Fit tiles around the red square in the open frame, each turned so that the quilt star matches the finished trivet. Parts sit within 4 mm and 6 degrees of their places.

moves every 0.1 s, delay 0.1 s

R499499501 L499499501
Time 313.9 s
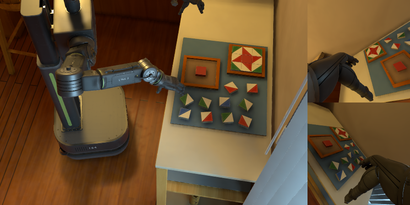C559 R512859484500600500599500513081t513490603i518589604m503590605r489590602l476588586e421797452 L537842578500600501401500487081t513510603i518411604m503410605r489410602l476412586e464794633

R499497501 L499497501
R499493501e501494500 L499493501e501494499
R498485501e501486500 L499486501e501486500
R498477501e501477500 L498477501e501478500
R498470501e501473500 L498470501e501474500
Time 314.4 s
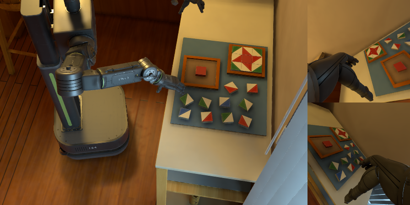C559 R512857484500600500599500513081t513490603i518589604m503590605r489590602l476588586e421796452 L537840578500600501401500487081t513510603i518411604m503410605r489410602l476412586e464792633

R499466501e500472500 L498466501e500472499
R499467500e500473500 L499467501e500472499
R499470500e501473500 L499470501e500473499
R499472501e501474500 L499472501e501473499
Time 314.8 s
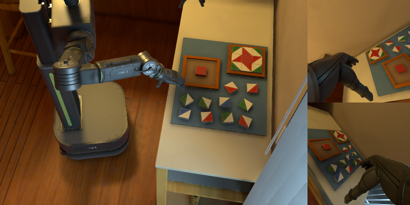C559 R512847484500600500599500513081t513490603i518589604m503590605r489590602l476588586e421787452 L537830578500600501401500487081t513510603i518411604m503410605r489410602l476412586e464783633

R499472501e501474500 L499473501e501474499
R499472501e501474500 L499473501e501474499
R499472501e501474500 L498473501e501474499
R499473501e501474500 L498473501e501474500
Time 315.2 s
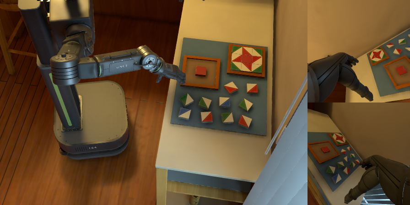C559 R512838484500600500599500513081t513490603i518589604m503590605r489590602l476588586e421778452 L537821578500600501401500487081t513510603i518411604m503410605r489410602l476412586e464774633

R499473501e501474500 L498473501e501474500
R498474501e502474500 L499474501e501475500
R498474501e501474500 L499474501e501474499
R498475501e502474500 L499475501e501475499
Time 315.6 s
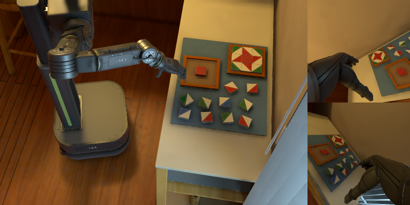C559 R512829484500600500599500513081t513490603i518589604m503590605r489590602l476588586e421769452 L537812578500600501401500487081t513510603i518411604m503410605r489410602l476412586e464765633

R499478501e503474500 L498479501e502475500
R499485501e503481500 L498486501e502482500
hold
L499497501
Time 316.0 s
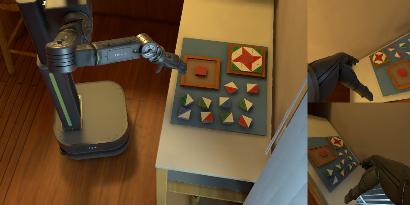C559 R512822484500600500599500513081t513490603i518589604m503590605r489590602l476588586e421761452 L537805578500600501401500487081t513510603i518411604m503410605r489410602l476412586e464757633

hold
hold
hold
hold
B501499495
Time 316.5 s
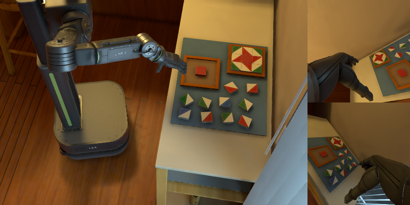C559 R512822484500600500599500513081t513490603i518589604m503590605r489590602l476588586e421760452 L537805578500600501401500487081t513510603i518411604m503410605r489410602l476412586e464756633

B503498487
B505496477
B508495468
B510493459
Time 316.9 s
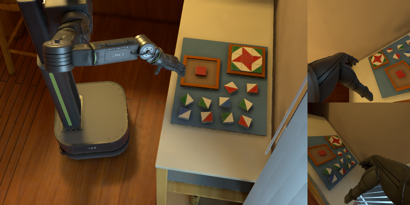C559 R510822479500600500600500510081t513490603i518589604m503590605r489590602l476588586e419760451 L538804573500600501400500490081t513510603i518411604m503410605r489410602l476412586e467756630

B512491451
B513489444
R498499500 B515489437
B516488430
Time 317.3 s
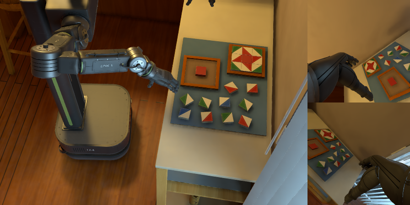C559 R503822461500600500600500496081t513490603i518589604m503590605r489590602l476588586e408760446 L543805550500600501400500504081t513510603i518411604m503410605r489410602l476412586e481756616

B517486425
B518485421
B518485418
B519485416
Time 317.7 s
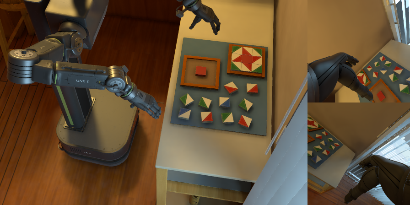C559 R486822436500600500597500475081t513490603i518589604m503590605r489590602l476588586e390760441 L544805514500600501403500525081t513510603i518411604m503410605r489410602l476412586e497756592

B519484415
B519484416
B519485417
B518486419
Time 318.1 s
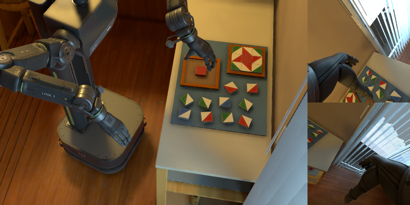C559 R460822412500600500588500452081t513490603i518589604m503590605r489590602l476588586e368760440 L536805473500600501412500548081t513510603i518411604m503410605r489410602l476412586e509756561

B518486423
B517486428
B515488433
B513489439
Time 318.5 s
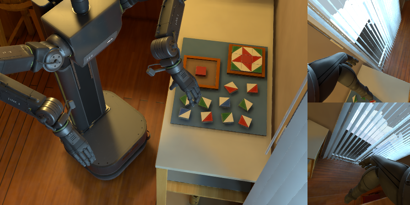C559 R432822396500600500575500433081t513490603i518589604m503590605r489590602l476588586e349760444 L519804438500600501425500567081t513510603i518411604m503410605r489410602l476412586e513756530

B512491447
B511492455
B509494464
B507495473
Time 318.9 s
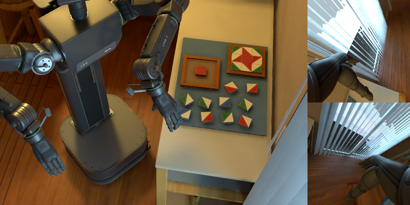C559 R410822389500600500563500422081t513490603i518589604m503590605r489590602l476588586e336760450 L503804417501600501437500578081t513510603i518411604m503410605r489410602l476412586e512756508

B504497482
B502499491
hold
hold
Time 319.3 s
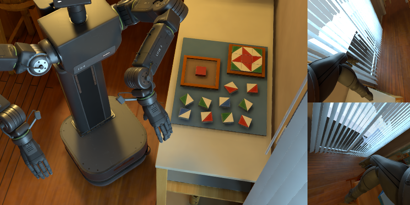C559 R402822387500600500558500419081t513490603i518589604m503590605r489590602l476588586e331760452 L496805409501600501442500581081t513510603i518411604m503410605r489410602l476412586e511756500

hold
hold
hold
hold
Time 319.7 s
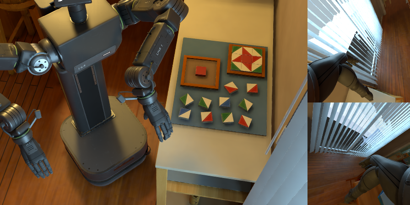C559 R402822387500600500558500419081t513490603i518589604m503590605r489590602l476588586e331760452 L497804410500600501442500581081t513510603i518411604m503410605r489410602l476412586e511756500

hold
hold
hold
Lr500504501
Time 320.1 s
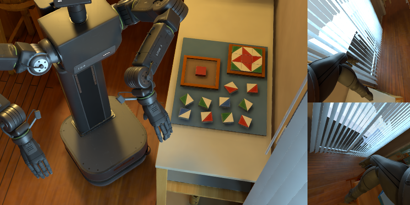C559 R402822387500600500558500419081t513490603i518589604m503590605r489590602l476588586e331760452 L497804409501600501442500581081t513510603i518411604m503410605r489410602l476412586e511756500

Li501500500m501500500r500524499l501513505
Li502500500r501551481l504539502
Lm502500500r502551460l506554482
Lr502532456l505542462
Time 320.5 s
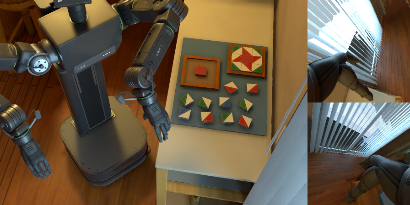C559 R402822387500600500558500419081t513490603i518589604m503590605r489590602l476588586e331760452 L497805409501600501442500581081t513510603i519411604m504410605r489448595l478437591e511756500

Lr502509470l503519463
hold
Lr500500496l500499495
L501502503t500496501i500507501m500504500l500499497
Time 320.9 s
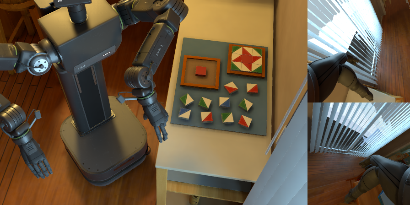C559 R402822387500600500558500419081t513490603i518589604m503590605r489590602l476588586e331760452 L497804409501600501442500581081t513511603i520411604m505410605r492467557l482468552e511756500

L504507508500501500500t500490501i500508501m500510500
L510515515500503500500t500489501m500512500
L518526524500505500500t500494500i500505500m500505500
L524537533500507500500t500498500i500502500
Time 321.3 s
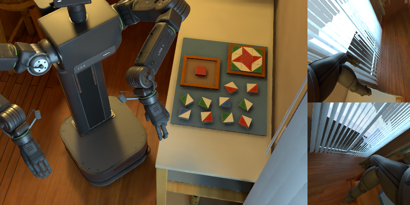C559 R402822387500600500558500419081t513490603i518589604m503590605r489590602l476588586e331760452 L498808412501600500443500582069t513501605i520419605m505420605r491467556l482467550e513757502

L530546541500509501500t500492501i500505501m500504500r500499499e538513534
L534552546500510501500t500498500i500501500m500501500r500499500e540517539
L535555549500510501500t500495500i500502500m500502500e540522542
L535557550500510500500t500488500i500506500m500505500r500500498l501500498e542532543
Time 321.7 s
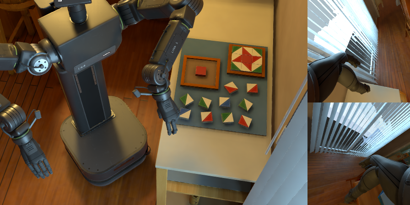C559 R402822387500600500558500419081t513490603i518589604m503590605r489590602l476588586e331760452 L509823424500600500452500587061t513496605i520423606m505422605r491466555l482467550e524760512

L535557550500511500500t500502500i501500500m500501500r500501500l501500500e542542545
L535558550500511500500i500499500e541553549
L535557549500511501500r500500501l500500501e536558553
L536557549500510500500e528559554
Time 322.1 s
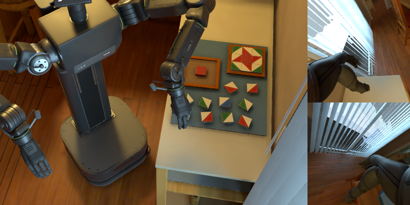C559 R402822387500600500558500419081t513490603i518589604m503590605r489590602l476588586e331760452 L520842440500600500463501593060t513496605i520424606m505424605r491467555l482467550e539773527

L536557549500510500500m500499500e520558556
L536557549500510500500e512553556
L536557549500510500500e505549555
L536557549500510500500e499540550
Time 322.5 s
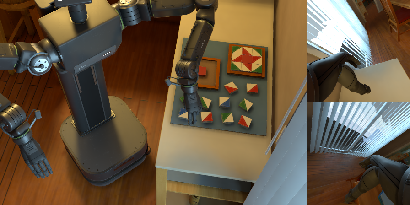C559 R402822387500600500558500419081t513490603i518589604m503590605r489590602l476588586e331760452 L533861456500600500474500597063t513498605i520423606m505423605r491466555l482467550e547792545

L536557549500510500500e496535546
L535555548500510499500
L534552545500509499500
L530545539500508499500e494515520
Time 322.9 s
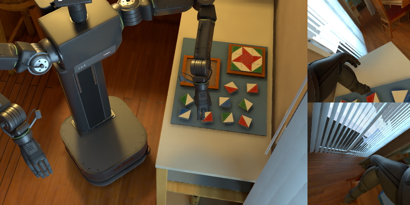C559 R402822387500600500558500419081t513490603i518589604m503590605r489590602l476588586e331760452 L545880471500600500486500599063t513498605i520423606m505423605r491466555l482467550e546804561

L523534530500506499500e496510513
L515523521500504499500e497508508
L508512512
L503506506500501500500
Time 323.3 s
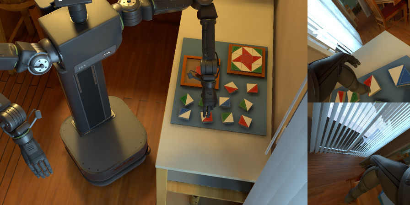C559 R402822387500600500558500419081t513490603i518589604m503590605r489590602l476588586e331760452 L552891481500600500493500600063t513498605i520423606m505423605r491466555l482467550e545808567

hold
L500500501
hold
hold
hold
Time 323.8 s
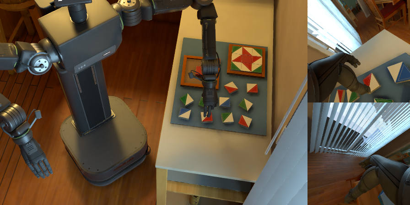C559 R402822387500600500558500419081t513490603i518589604m503590605r489590602l476588586e331760452 L553892482500600500493500600063t513498605i520423606m505423605r491466555l482467550e544809568

hold
hold
L499499501
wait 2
L501511501
L503524501e502510491
L505536502e504514483
L507540501e504516480
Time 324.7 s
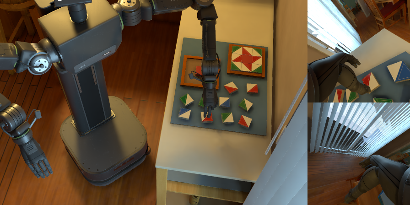C559 R402822387500600500558500419081t513490603i518589604m503590605r489590602l476588586e331760452 L553895482500600500493500600063t513498605i520423606m505423605r491466555l482467550e545810566

L506539501e503516481
L504534501e502517483
L501526501e501515487
L500519501e500511492
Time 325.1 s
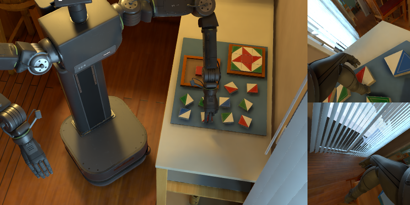C559 R402822387500600500558500419081t513490603i518589604m503590605r489590602l476588586e331760452 L555908482500600500493500600063t513498605i520423606m505423605r491466555l482467550e546815560

hold
L500505501
hold
hold
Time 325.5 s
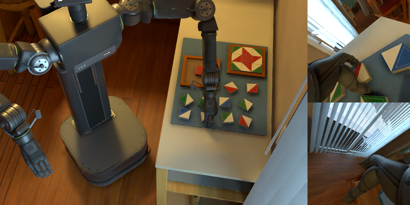C559 R402822387500600500558500419081t513490603i518589604m503590605r489590602l476588586e331760452 L555913482500600500493500600063t513498605i520423606m505423605r491466555l482467550e546818558

hold
Lt500499500i500501500m500503500
Lt500493500i500507500m500508500
Lt500489500i500511500m500512500
Lt500490500i500511500m500511500
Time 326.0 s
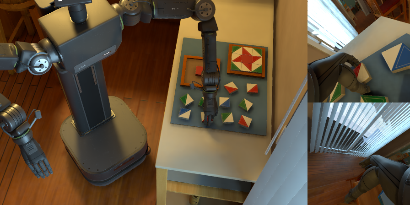C559 R402822387500600500558500419081t513490603i518589604m503590605r489590602l476588586e331760452 L555913482500600500493500600056t513495605i520427606m505427605r491466555l482467550e546818558

L499499501t500492500i500504500m500500499
Lt500499500i500499500m500501500
Lt500494499i500501499m500503499r500500499l500500499
Lt500493499i500504499m500506499r500500497l500500498
Ll501500498
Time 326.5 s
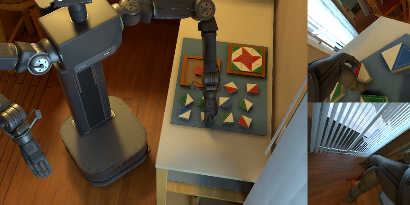C559 R402822387500600500558500419081t513490603i518589604m503590605r489590602l476588586e331760452 L555913482500600500493500600048t513491605i520431606m505431605r491466555l482467550e546818558

Lt500491499i500506500m500507499l501500498
Lr500500498l501499498
L499498500r500500498
L499495500t501490499r500500498l500500498
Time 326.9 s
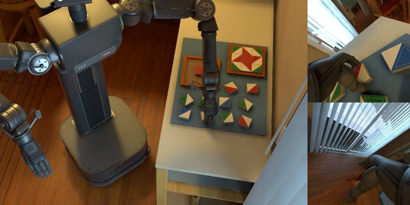C559 R402822387500600500558500419081t513490603i518589604m503590605r489590602l476588586e331760452 L555913482500600500493500600046t513491604i520433605m506433605r492466552l482466547e546818558

L499489500
L499483502i499504499m500505499r500500498l500500498
L498477506500497500500
L498472511500492500500
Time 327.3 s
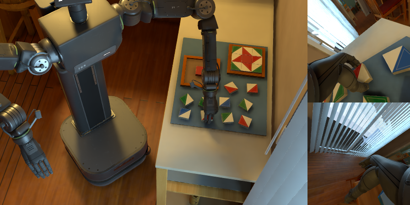C559 R402822387500600500558500419081t513490603i518589604m503590605r489590602l476588586e331760452 L555910482500600500493500600046t513491604i520433605m506433605r492467550l482466545e546817560

L497475520501485500500i500504500r500499498l500499498
L496481530501477500500
L496489539501470500500
L496494544500465500500
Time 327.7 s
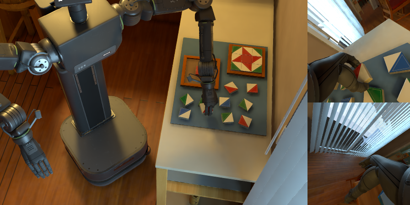C559 R402822387500600500558500419081t513490603i518589604m503590605r489590602l476588586e331760452 L554903489500600501475499597046t513491604i520432605m506433605r492466548l482465543e543815570

L496497547499462500500
L495499548499461500500r500499500
L495499548499461500500
L495499548500461500500
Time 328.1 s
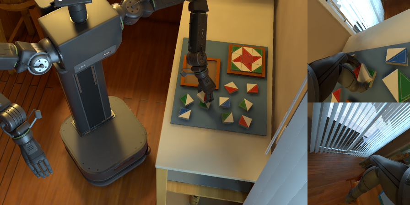C559 R402822387500600500558500419081t513490603i518589604m503590605r489590602l476588586e331760452 L553902505500600501437499578046t513491604i520433605m506433605r492465547l482465543e538812582

L495500549500461500500
L494502549500462500500r500499499
L495503546500464500500
L495505542501467500500
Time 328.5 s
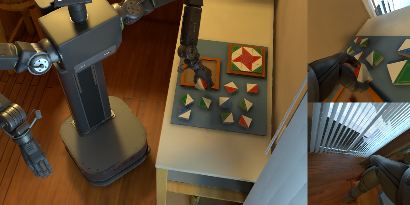C559 R402822387500600500558500419081t513490603i518589604m503590605r489590602l476588586e332760452 L552902521500600500410500544046t513491604i520433605m506433605r492464547l482465543e535808588

L496506533501474500500
L497506524501481500500
L498504514501488500500
L498502508
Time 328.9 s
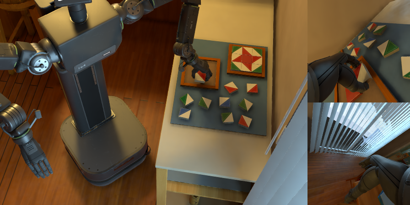C559 R402822387500600500558500419081t513490603i518589604m503590605r489590602l476588586e332760452 L551904531500600500401500516046t513491604i520433605m506433605r492464547l482465543e533807590

hold
hold
hold
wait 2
L500503500501500499500
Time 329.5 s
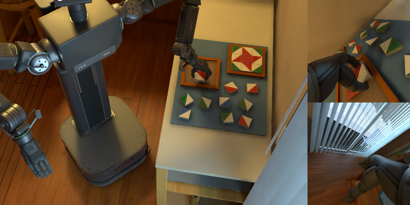C559 R402822387500600500558500419081t513490603i518589604m503590605r489590602l476588586e332760452 L551904532500600501401500513046t513491604i520433605m506433605r492464547l482465543e533808589

L500507499
L500510499502501499500
L500509500501501499500
L500507501
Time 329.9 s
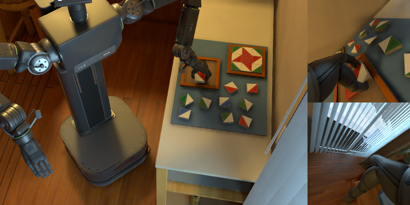C559 R402822387500600500558500419081t513490603i518589604m503590605r489590602l476588586e332760452 L551906532501600502401501513046t513491604i520433605m506433605r492464547l482465543e534809588

L499505502
L499506502
L499507502
L500507501
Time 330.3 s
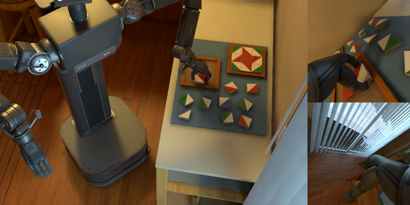C559 R402822387500600500558500419081t513490603i518589604m503590605r489590602l476588586e332760452 L551909532502600502401501514046t513491604i520433605m506433605r492464547l482465543e535811587

L500506500
hold
hold
hold
